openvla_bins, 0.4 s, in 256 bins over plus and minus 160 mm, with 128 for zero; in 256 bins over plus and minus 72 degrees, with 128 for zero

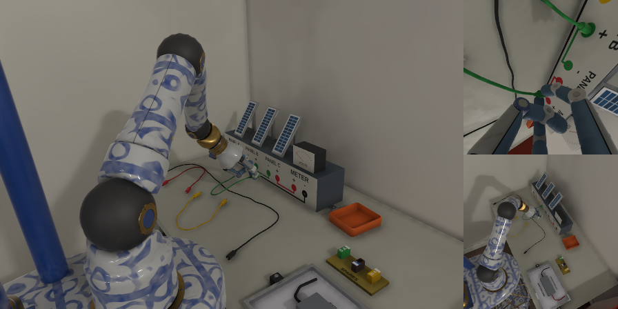R 66 70 1101, 66 60 44, 70 -71 -8, 18, tips 0 28 100, 11 3 143, -11 3 143. Base. Camera 579, -7 -92 -40

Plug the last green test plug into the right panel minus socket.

139 116 152 127 109 119 6 128 128 128 128 128 128 128 128 128 128 128 128
